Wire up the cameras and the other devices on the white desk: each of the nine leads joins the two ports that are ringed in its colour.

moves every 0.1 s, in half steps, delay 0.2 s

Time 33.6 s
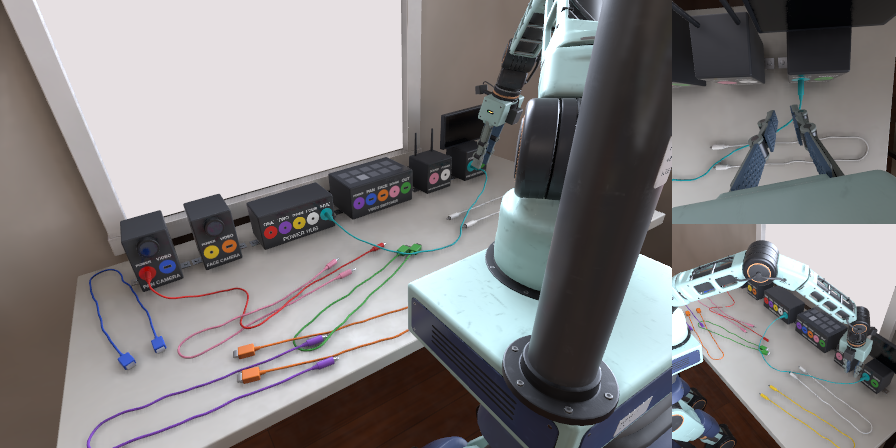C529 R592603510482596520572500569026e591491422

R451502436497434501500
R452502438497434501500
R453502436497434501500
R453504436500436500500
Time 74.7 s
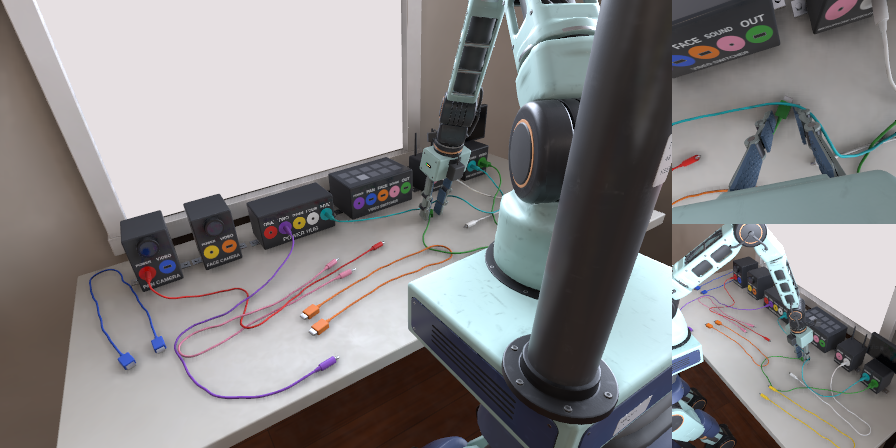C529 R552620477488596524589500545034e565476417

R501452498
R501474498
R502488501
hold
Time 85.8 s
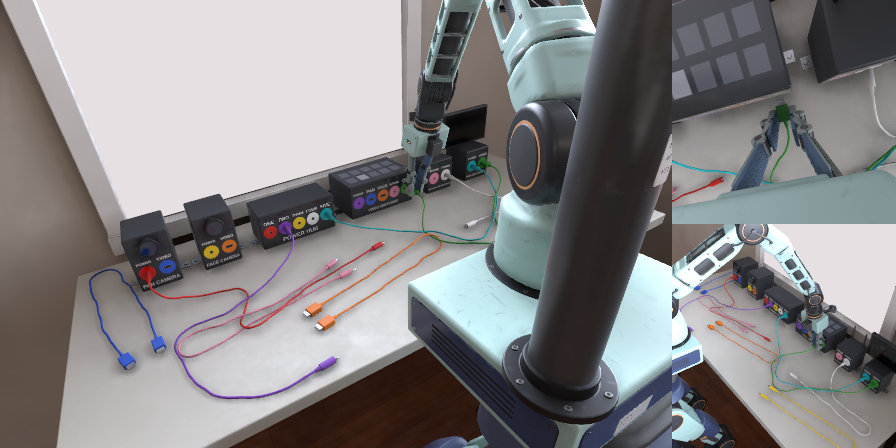C529 R543611493488597523590500544019e558478419

R496500509502500501500
R495498511
R495498511
R491498516502500501500
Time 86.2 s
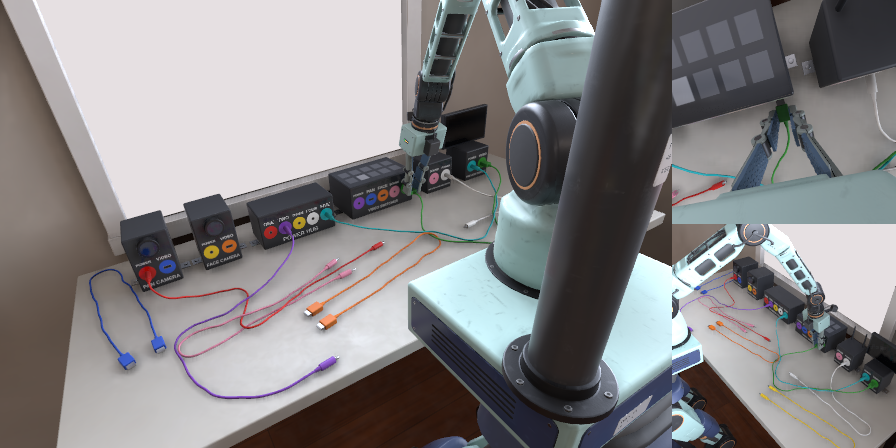C529 R542611495488597523590500544019e557479420

R490496519504500502500
R488496523
R486496527506500501500
R489496521
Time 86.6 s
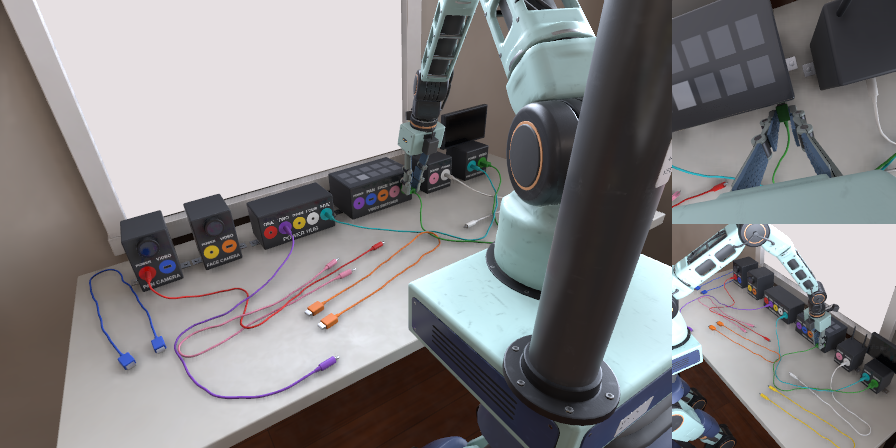C529 R541611496488597522590501544019e557480421

R489496521507500503500
R494498515506500502500
R497498507502500501500
R499498502
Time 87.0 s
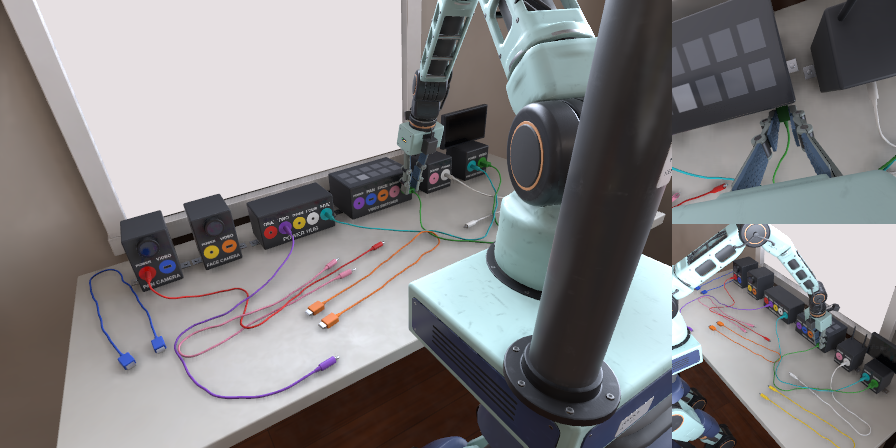C529 R541611497488597523589501545019e556481421

R500500500
R501500498
hold
hold
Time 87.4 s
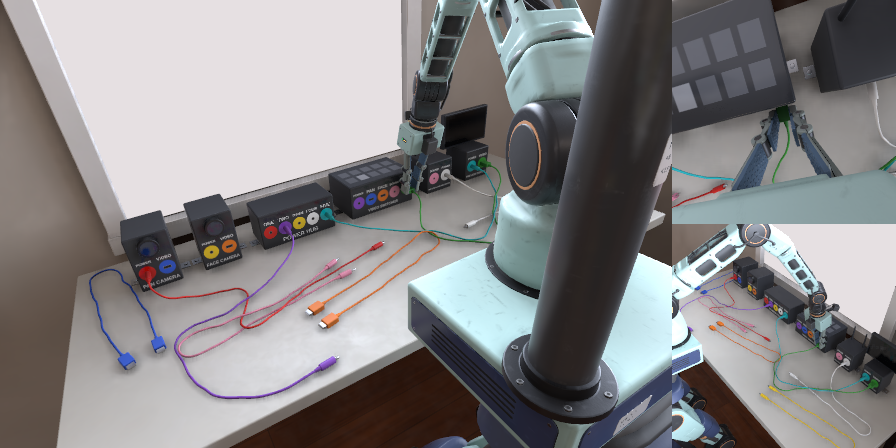C529 R541611497488597523589500545019e557480421

hold
R500500500500500500510
R501500498500500500508
hold
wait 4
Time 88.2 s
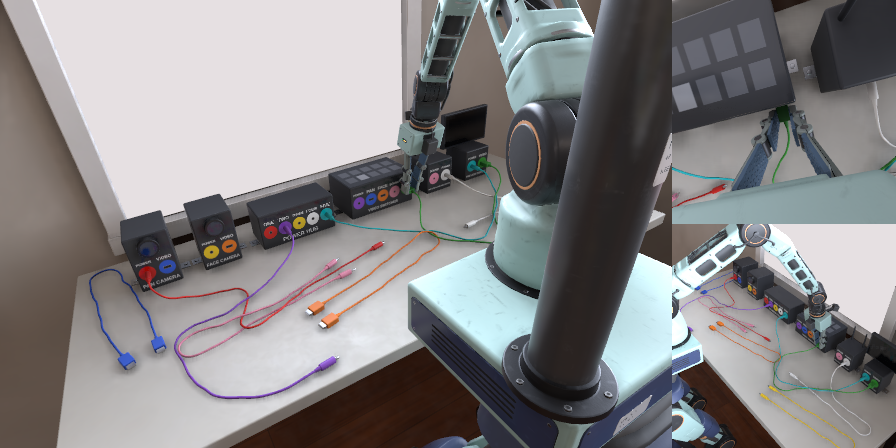C529 R541612497488597523589500545020e557480421

hold
R500498500
R502488494
R505476483500502500500
R500460463500508500500
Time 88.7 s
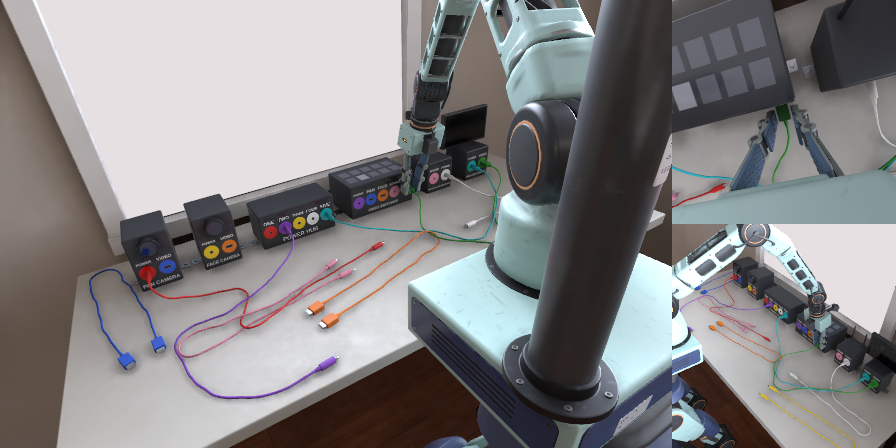C529 R541611497488597523589500545027e557480421

R489456443500516500500
R458470430500528500500
R430492420498540499500
R418502417498546499500
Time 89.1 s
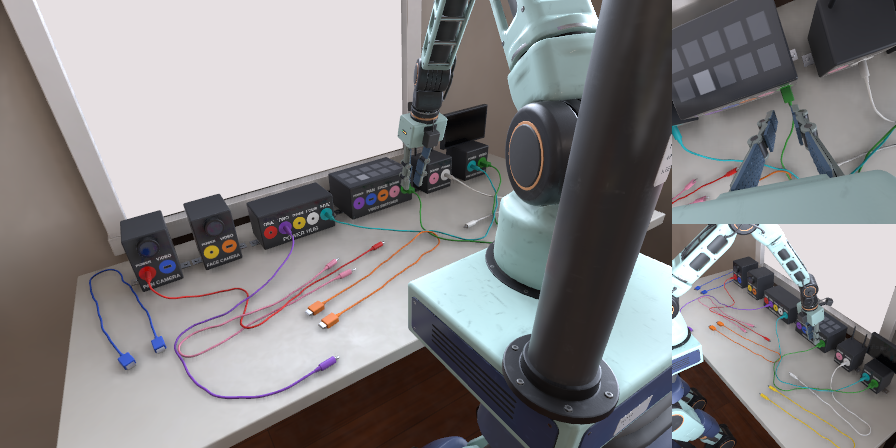C529 R540603487490596525593500536027e555472413

R416502416498546499500
R418500417500546500500
R414502416500548500500
R414500416498548499500
